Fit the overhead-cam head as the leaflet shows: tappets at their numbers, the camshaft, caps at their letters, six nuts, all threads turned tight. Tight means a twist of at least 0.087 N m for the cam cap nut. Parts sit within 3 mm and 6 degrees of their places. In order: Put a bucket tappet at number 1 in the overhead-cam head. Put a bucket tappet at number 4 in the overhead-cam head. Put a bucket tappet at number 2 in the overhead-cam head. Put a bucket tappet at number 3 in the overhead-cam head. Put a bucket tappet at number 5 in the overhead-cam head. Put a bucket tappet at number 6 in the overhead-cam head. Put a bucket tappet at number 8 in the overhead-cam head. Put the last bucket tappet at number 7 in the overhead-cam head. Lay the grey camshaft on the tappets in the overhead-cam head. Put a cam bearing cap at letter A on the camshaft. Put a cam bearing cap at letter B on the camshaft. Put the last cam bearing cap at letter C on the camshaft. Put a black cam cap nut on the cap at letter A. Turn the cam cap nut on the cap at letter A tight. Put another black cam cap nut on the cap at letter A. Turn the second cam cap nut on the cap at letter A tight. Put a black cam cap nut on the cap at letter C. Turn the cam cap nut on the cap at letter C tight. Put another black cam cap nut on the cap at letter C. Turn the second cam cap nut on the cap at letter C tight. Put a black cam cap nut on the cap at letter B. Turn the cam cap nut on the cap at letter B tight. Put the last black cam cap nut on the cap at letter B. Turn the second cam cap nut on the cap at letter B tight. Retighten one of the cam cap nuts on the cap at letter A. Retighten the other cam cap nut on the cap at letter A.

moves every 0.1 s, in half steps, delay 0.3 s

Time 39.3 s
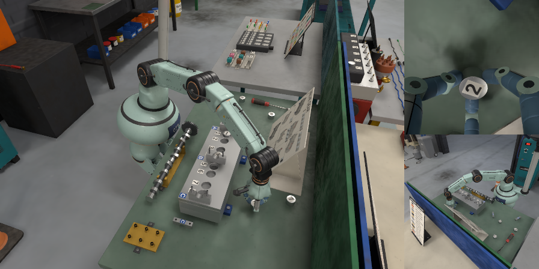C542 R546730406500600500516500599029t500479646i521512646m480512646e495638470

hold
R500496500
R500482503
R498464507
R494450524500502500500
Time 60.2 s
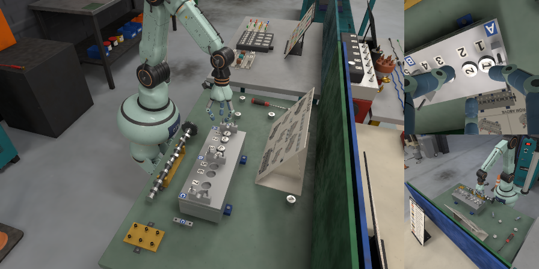C542 R514681488500599489593504535049t500468647i528516647m472516646e454568531

R537558583513480494500
R535560578512480492500
R537562577512480492500
R537562577512480492500
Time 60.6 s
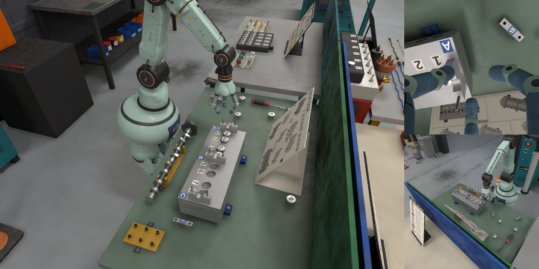C542 R521689507504600498587497550049t500468647i528516647m472516646e458569531

R538560576512480492500
R537560577512480492500
R537562577510480491500
R537562577509480489500
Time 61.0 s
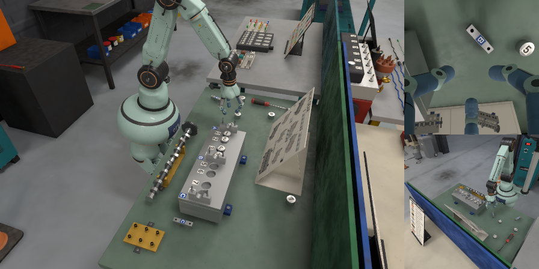C542 R529702523509599507578489561049t500468647i528516647m472516646e469573530

R536560576509480489500
R533556570509482489500
R527544554509486492500
R519532539506490495500
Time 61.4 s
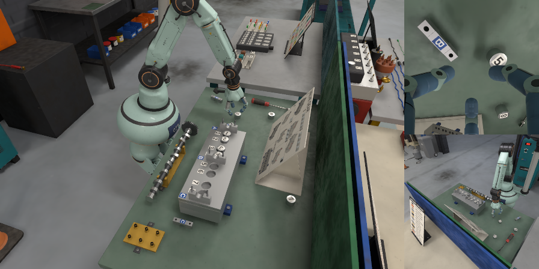C542 R536715540513598515567480571049t500468647i528516647m472516646e484579532

R510516520
hold
hold
hold
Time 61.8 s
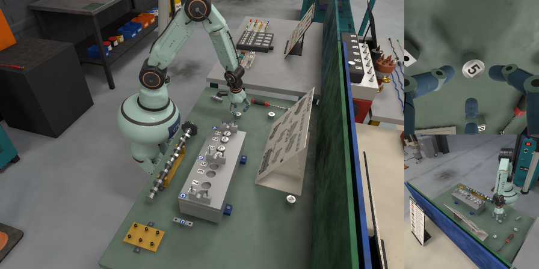C542 R541722549516597520561475575049t500468647i528516647m472516646e491584534

R499510501
R494520503
R491528502
R493530501
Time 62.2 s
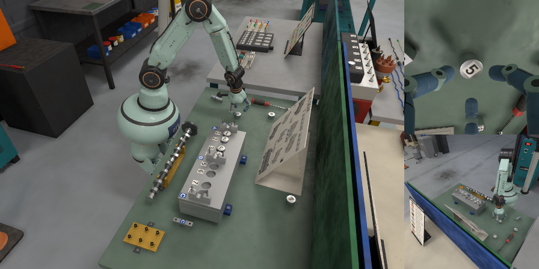C542 R541723549516597520561474575049t500468647i528516647m472516646e492585534

R496530501
R499524501
hold
R500504500
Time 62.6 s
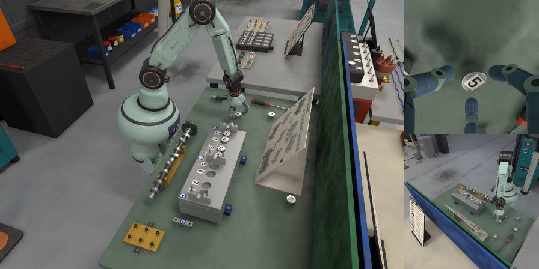C542 R539729550516597520561474575049t500468647i528516647m472516646e496588534

hold
Rt500505500i496497500m504498500
hold
Rt500505500i496497500
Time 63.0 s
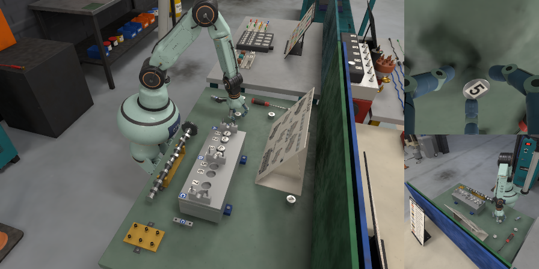C542 R539731550516597520561474575049t500468647i528516647m472516646e498590534

Rt500505500i495498500m504498500
Rt500505500i495498500m504498500
Rt500505500i495498500m504498500
Rt500505500i500500499m499500500
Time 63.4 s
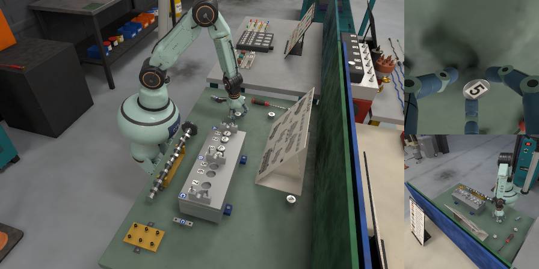C542 R539731550516597520561474575039t500473647i524514647m476514646e498590534

Rt500505500i500500499
Rt500505500
Rt500501500m501500500
Rt500504497i492496497m508496497
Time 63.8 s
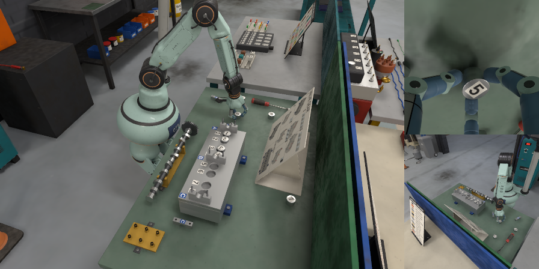C542 R539731550516597520561474575033t500480647i523513647m476513647e498590534

Rt500508495i486492494m515492494
Rt500512494i482490492m518490492
hold
Ri484492493
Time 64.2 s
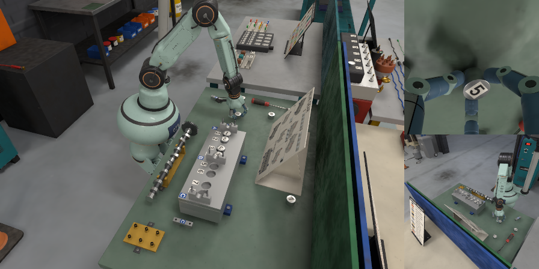C542 R539731550516597520561474575030t500482646i521512646m477513646e498590534

hold
hold
R500480497m517492493
R500460494
R501442480501498499500
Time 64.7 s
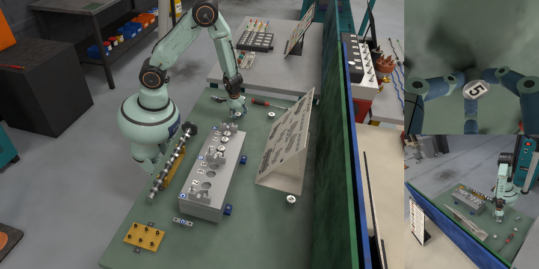C542 R539731550516597520561474575028t500483645i521511646m477512646e498590534

R502430463500496500500
R504422448500496500500
R508416440500496500500
R508414434499496501500
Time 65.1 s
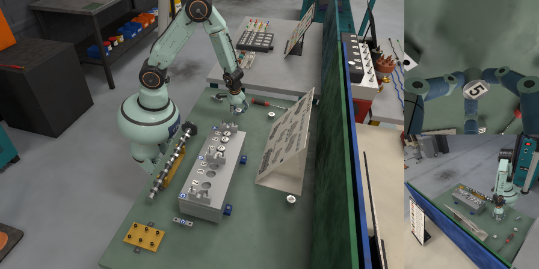C542 R540719546516597521560474576028t500483645i521511646m477512646e488582532

R508414434499496501500
R508416437500496500500
R506414435500494500500
R505418431
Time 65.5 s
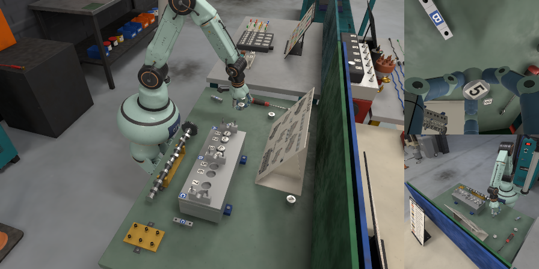C542 R541701532516597521557474578028t500483645i521511646m477512646e475575529

R501424426499494501500
R496432418499494501500i483493493
R491444412500494500500
R484456404500492500500
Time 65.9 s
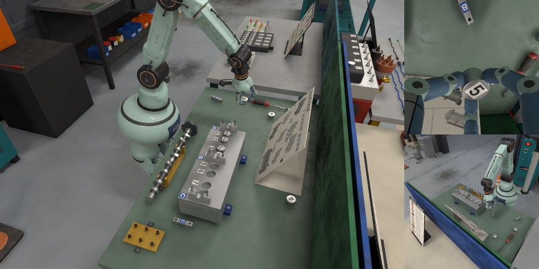C542 R542683517515597521554474580028t500483645i521511646m477512646e466572528

R476472401500492503500
R471486399499492501500
R467494400500492500500t500510496m518493492
R466498399500492500500
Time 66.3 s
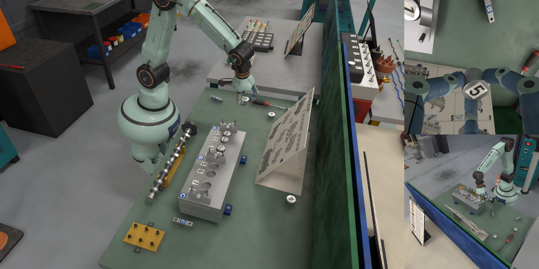C542 R538673497513597522550474583028t500483645i521512646m477512646e465572524

R464502398499492501500
R467502400499492501500
R466502399500492500500
R466502399500492500500
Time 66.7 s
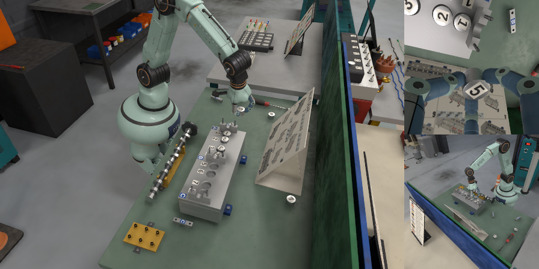C542 R532672478513596523545474585028t500483646i521512646m478513646e467574518

R464500398499492501500
R464500400499492501500
R464502400499492499500
R467502400499492499500
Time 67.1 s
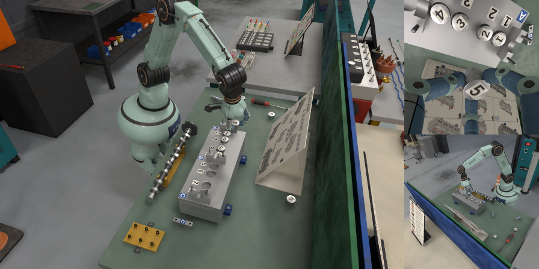C542 R524672453510596524539474588028t500483646i521512646m478513646e470580503

R464504403499494501500
R462520424499494501500
R460538453500494500500
R461558495
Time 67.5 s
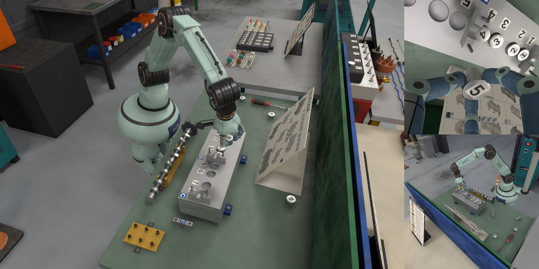C542 R516672431509597525534474590028t500483646i521512646m478513646e471589489

R463574531
R469576541
R478572533
R488560519
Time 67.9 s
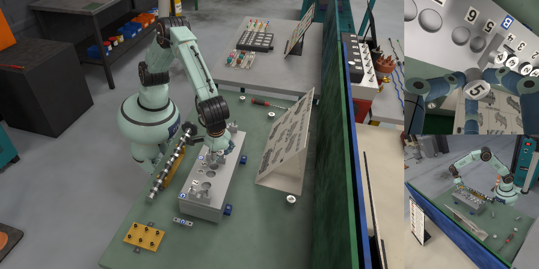C542 R508682426509596525531473591028t500483646i521512646m478513646e470592484

R495548510
R500526503
hold
Rt500509496i482493492
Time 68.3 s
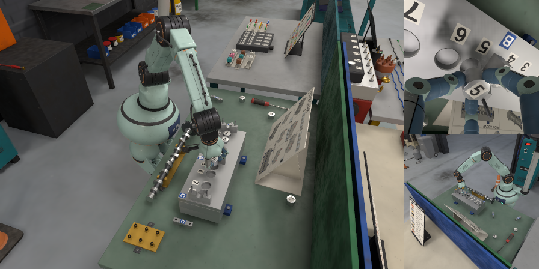C542 R504698432509596525532474591028t500483646i521512646m478513646e470592484

hold
R500500500
R501506504497498500500
R503512506496498501500
R503514506496500501500
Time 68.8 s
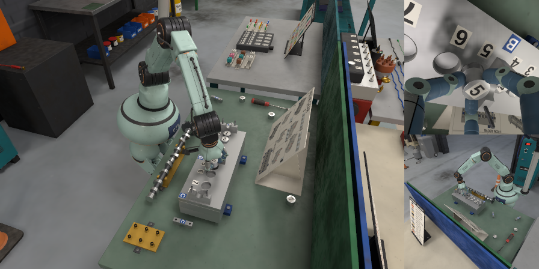C542 R504699432509597525532474591028t500483646i521512646m478513646e471592484

R503514503
R500512500
R500512500t500507497i486495494m514494494
Rt500502499i495498498m505498498
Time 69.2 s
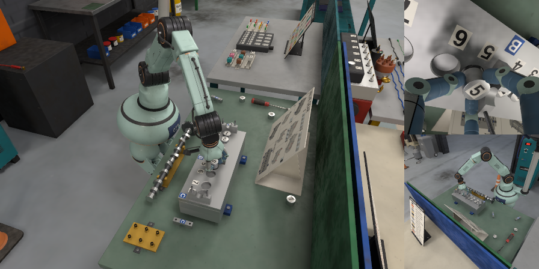C542 R505702433508597522531477592028t500483646i521512646m478513646e471592485

Rt500499500i501500500m499500500
Rt500497500i503501500m498502500
Rt500495500i504502500m496502500
Rt500490500i505503500m495503500
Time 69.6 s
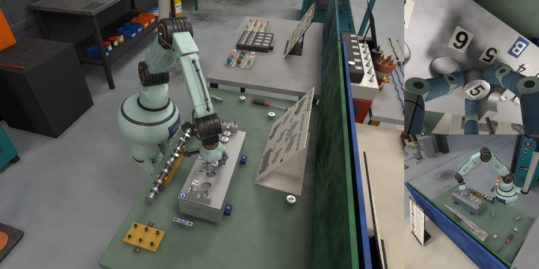C542 R505703433508597522531477592031t500482646i522512646m476513646e472592484

Ri502502500m497502500
Ri500501500m501499500
Rm503499500
hold
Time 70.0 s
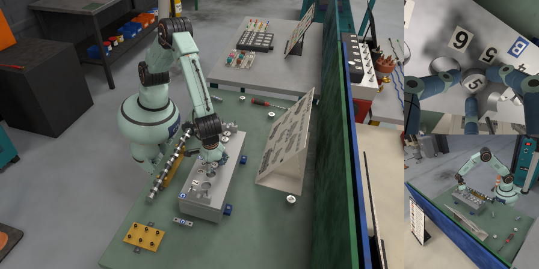C542 R505703433508597522531477592043t500473646i526515646m472515646e472592484

Ri499500500
hold
hold
R499482496
R501462489
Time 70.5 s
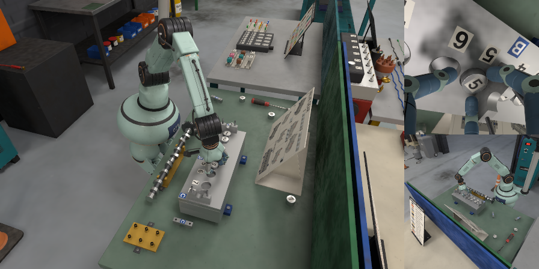C542 R505703433508597522531477592042t500471646i525515646m475514646e472592484

R510444475
R522432464t500498500i502501500m498501500
R532426461
R538428471499498501500
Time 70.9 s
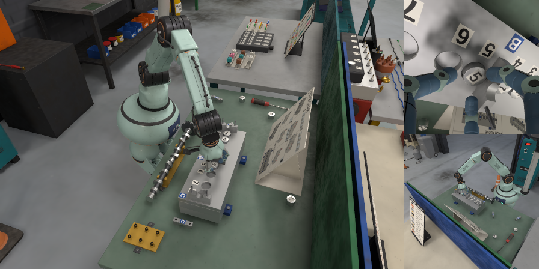C542 R506696431508597522531477592042t500471646i525515646m475514646e471591485

R541446509
R538468552497496500500
R535486584497494500500
R534494598497494500500
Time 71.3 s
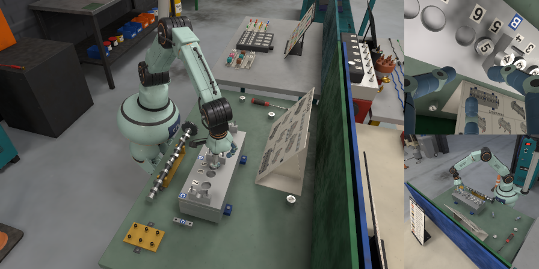C542 R512682425507597521531478592045t500469646i527516646m473515646e472592485

R533498605496494501500
R533500605494494500500
R533500605496494498500
R533498605497494500500
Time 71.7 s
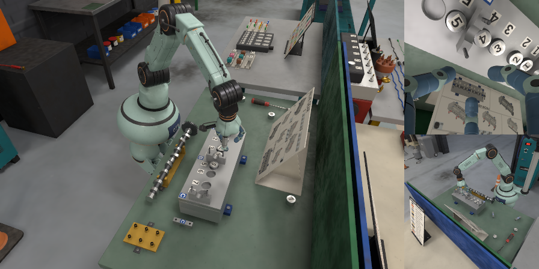C542 R521679447506598518527481594046t500469646i527516646m473515646e472582500

R531498604499494501500
R533500602497494500500
R534500604497494500500
R533498605497494500500
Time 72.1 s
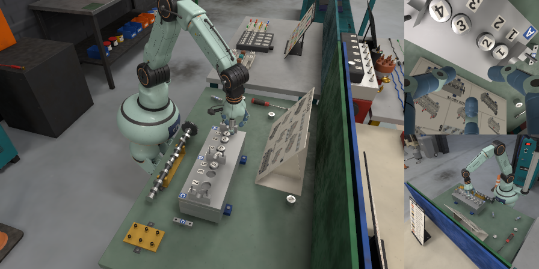C542 R527679469505599515522484596046t500469646i527516646m473515646e470576513

R533498605497494500500
R533500602497494500500
R533500602497494500500
R533500605497494500500
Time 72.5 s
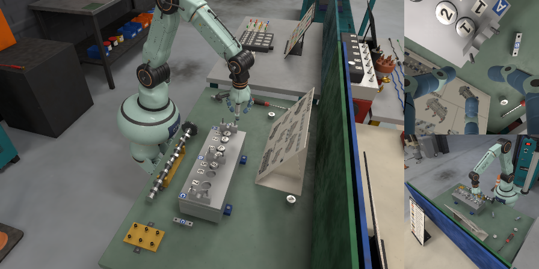C542 R534679492504599512518487598046t500469646i527516646m473515646e468573523

R531500604499494501500
R533500602500494500500
R534500604499494499500
R534500604497494500500
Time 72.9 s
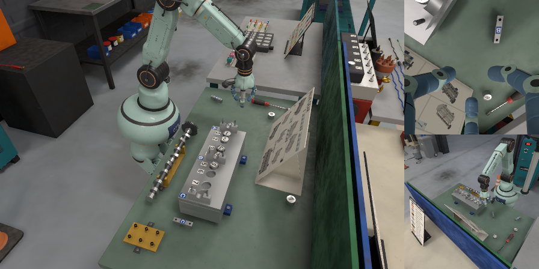C542 R541679515503600509514490599046t500469646i527516646m473515646e468572529

R533500605497494500500
R531500604499494501500
R533500605499494501500
R534500604497494500500
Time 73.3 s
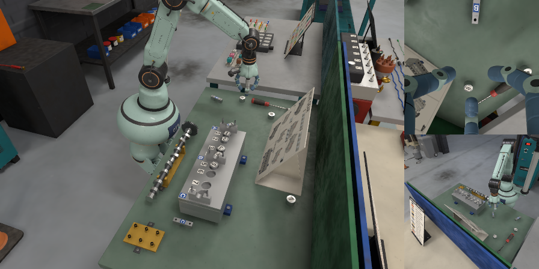C542 R548679538503600506509493599046t500469646i527516646m473515646e471573534

R534500604497494500500
R533502605499494501500
R534502607499494501500
R533504605497494500500
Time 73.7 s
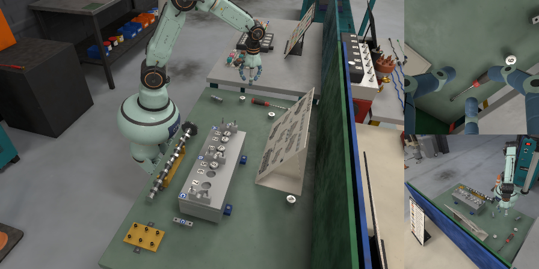C542 R554679561501600504505496600046t500469646i527516646m473515646e479577541

R527518602497494500500
R519536596497494500500
R504562574500494500500
R490586549500496500500
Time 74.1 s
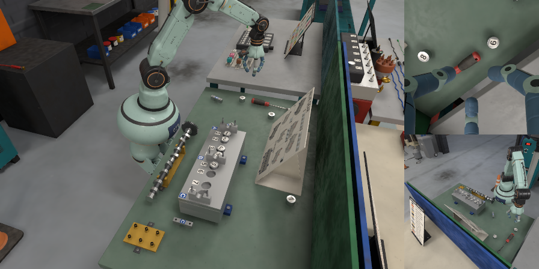C542 R561681583500600501501499600046t500469646i527516646m473515646e488583551

R478598520
R470604497
R467600487
R468596486
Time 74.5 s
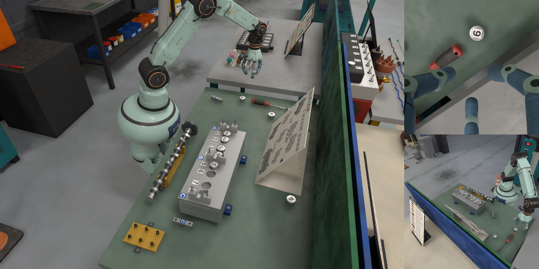C542 R559698595500600499498501600046t500469646i527516646m473515646e495590559

R474576489
R481552490
R490526495
hold
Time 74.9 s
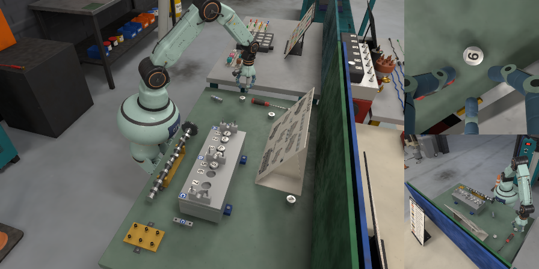C542 R553718592500600500498500600046t500469646i527516646m473515646e500595561

hold
hold
R496510498
R493520498
R493528498
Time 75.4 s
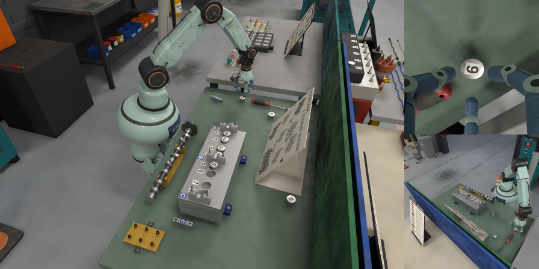C542 R552721592500600500498500600046t500469646i527516646m473515646e501596561

R495532497
R496530498
R499524501
R500514500
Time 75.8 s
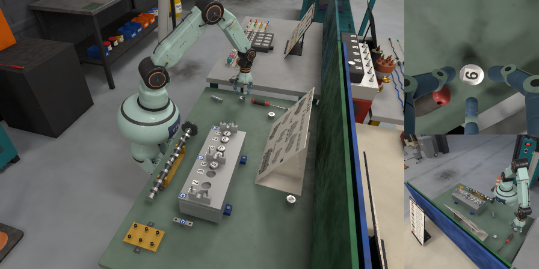C542 R551726591500600500498500600046t500469646i527516646m473515646e503598562

R500504500
hold
Rt500504500i496498500m504498500
hold
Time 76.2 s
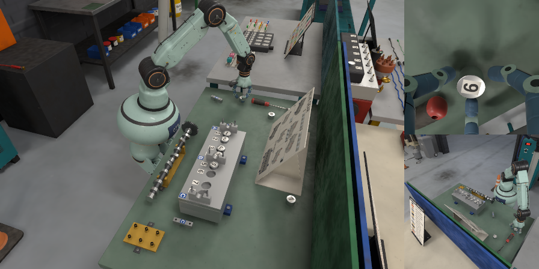C542 R550730591500600500498500600046t500469646i527516646m473515646e504600563

Ri496498500m504498500
Rt500504500i496498500m504498500
Ri496498500m504498500
Rt500504500i496498500m504498500
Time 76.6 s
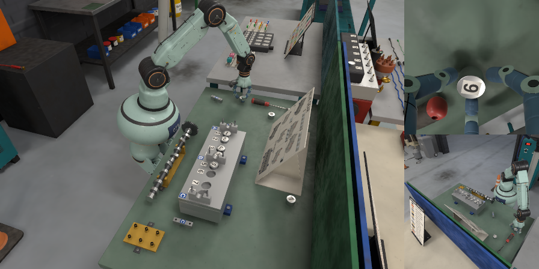C542 R550730591500600500498500600038t500473646i524514646m477514646e504600563

Rt500501500i496497500m501499500
Ri499499499m501499499
Rt500505498i493496497m508495497
Rt500509496i489494494m513492494
Ri489494495m512493495
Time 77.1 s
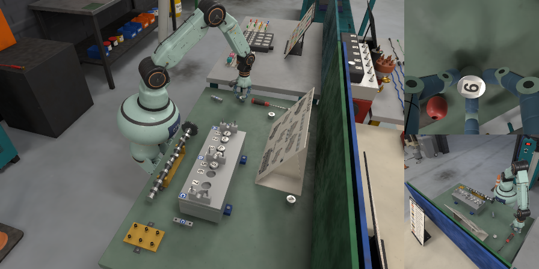C542 R550730591500600500498500600032t500476646i520512647m479513647e504600563

hold
Rt500508497
hold
hold
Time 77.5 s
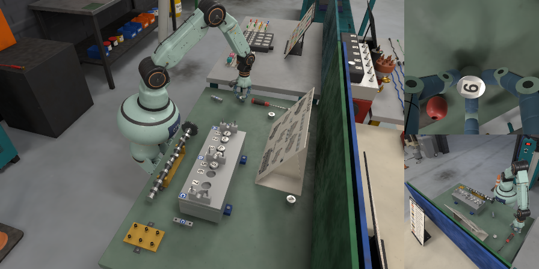C542 R550730591500600500498500600030t500477646i519511646m480512646e504600563

R500480497
R498460491
R492446473
R484440450500502500500
R481434431500504500500t500509497i488494495m513492494
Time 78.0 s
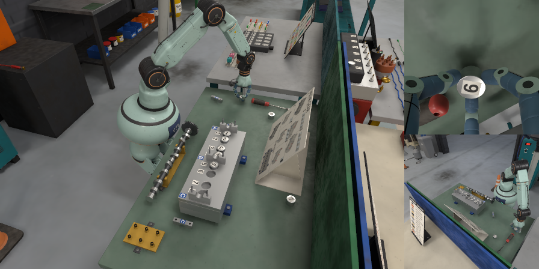C542 R550726590500600500498500600030t500477646i519511646m480512646e502597561

R477434421500506500500t500510496i487493494m514491493
R475434415499506501500t500512495i485492493m516490492
R475434415500504503500
R475436418499504501500
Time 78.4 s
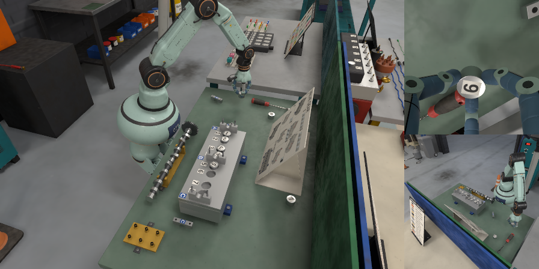C542 R546712577501600500501500600029t500477646i519511646m480512646e492586551

R476436417499506501500
R476434417499506501500
R476434417499504501500
R476434417499504501500
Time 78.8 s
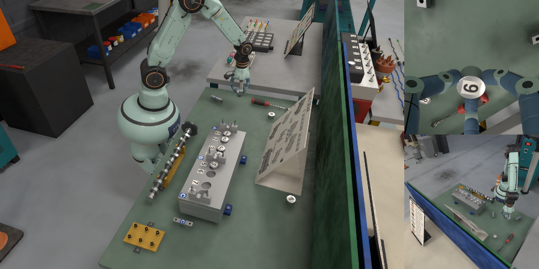C542 R541698558501600500504500600029t500477646i519511646m480511646e479577541

R476436417499506501500
R475440412499506501500
R474446408499506501500
R473456404499506501500
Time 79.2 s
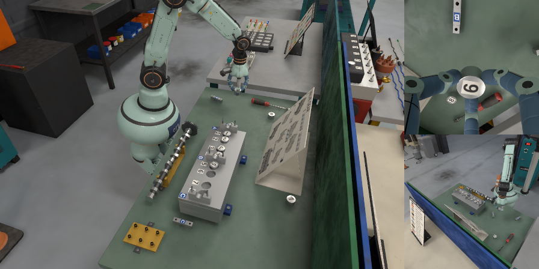C542 R535684540501600501508499600029t500477646i519511646m480511646e465571535

R471466402499506501500
R471474399499506501500
R472482396499506501500
R470490395499508501500
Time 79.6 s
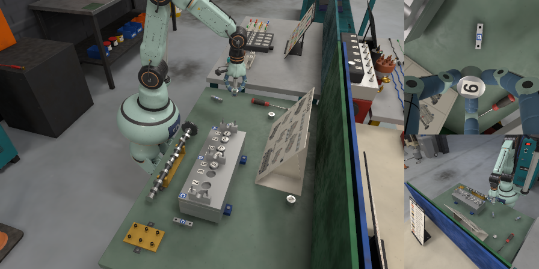C542 R529674520501600501512499599029t500477646i519511646m480511646e456568533

R470498395499508501500
R469500394497506500500
R468500392497506500500
R469500394499508501500
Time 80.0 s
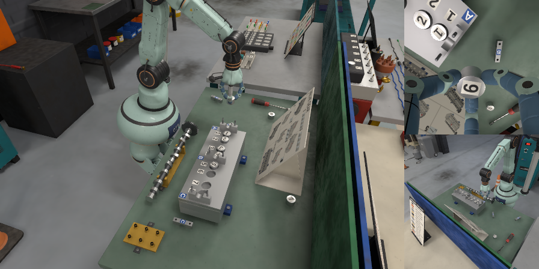C542 R523672498500600501518499598029t500477646i519511646m480511646e455568531

R472502394499508501500
R469502394497508503500
R468502392497506503500
R469506394499506501500
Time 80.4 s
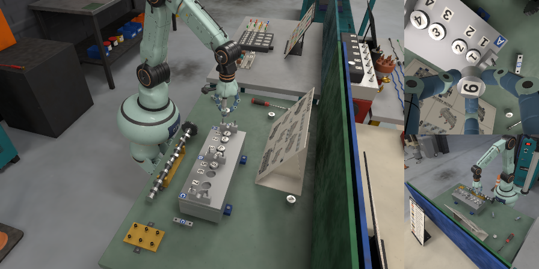C542 R517672475501600501523499597029t500477646i519511646m480511646e459570526

R470512395497506500500
R470526398497506500500
R471542402499506501500
R474558408499506501500
